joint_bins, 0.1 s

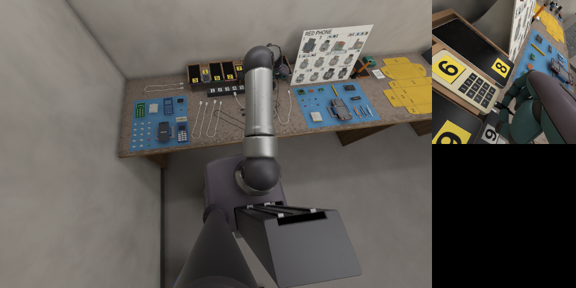R joints 8 74 -32 53 -7 43 78, 671 -340 73, 3 0 -100, 6 -100 0, 0, tips 16 35 106, 19 53 108, 6 45 63, -10 43 56, -22 42 51. Torso joints 734. Base. Camera -2 145 793, 36 -5 -93, -13 -99 0

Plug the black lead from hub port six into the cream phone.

128 129 128 126 128 129 128 0 128 128 128 128 128 128 128 128 128 128 128 128 128 128 128 128 128 128 128
